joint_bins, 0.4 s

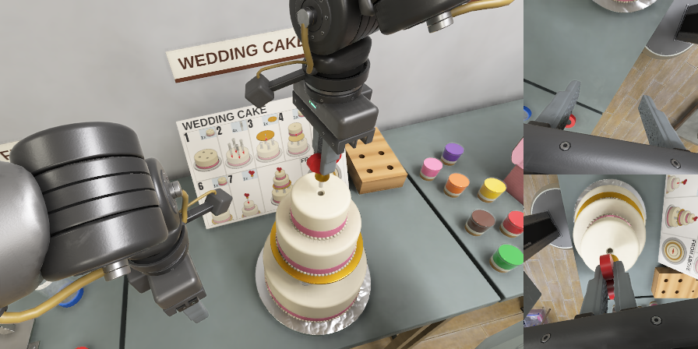R joints 148 10 -107 104 -68 53 104, 408 -66 392, 0 0 -100, 99 -14 0, 9. L joints 136 28 -107 127 -69 35 98, 397 176 284, 0 0 -100, -100 4 0, 71. Torso joints 725. Base. Camera 189 139 704, 60 -29 -75, -51 -86 -8

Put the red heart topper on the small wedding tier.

127 129 130 130 129 126 132 0 128 129 128 129 128 128 128 165 128 128 128 128
